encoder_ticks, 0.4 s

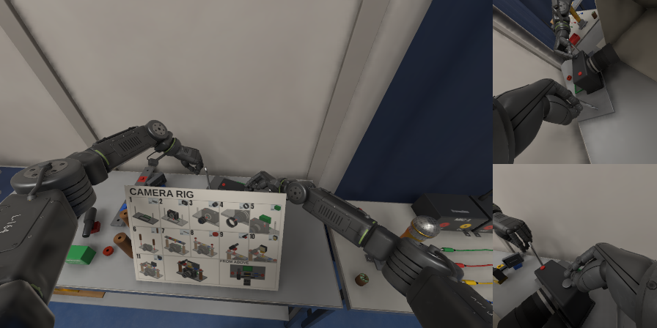R joints 48 22 -68 72 82 -19 33, 591 50 909, -11 81 -57, 99 15 4, 0, tips 13 45 97, 22 39 104, 5 30 97, -9 36 48, -18 35 44. L joints 74 38 -88 48 124 -63 -90, 623 256 929, 11 1 -99, -11 99 0, 0, tips 13 -44 101, 19 -46 105, 3 -42 105, -11 -42 103, -23 -43 92. Torso joints 792. Base. Camera 135 8 1466, 71 8 -70, 11 -99 0
2592,2297,1270,2862,2977,1830,2421,0,13,45,97,22,39,104,5,30,97,-9,36,48,-18,35,44,2890,2477,1045,2591,3463,1328,1027,0,13,-44,101,19,-46,105,3,-42,105,-11,-42,103,-23,-43,92,792,0,0,2048

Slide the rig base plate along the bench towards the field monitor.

2594,2304,1270,2875,2963,1831,2440,0,13,44,98,20,37,103,5,37,102,-9,37,45,-19,36,41,2895,2490,1050,2604,3458,1321,1031,0,13,-45,100,18,-42,104,3,-40,104,-11,-42,103,-23,-44,92,792,0,0,2047
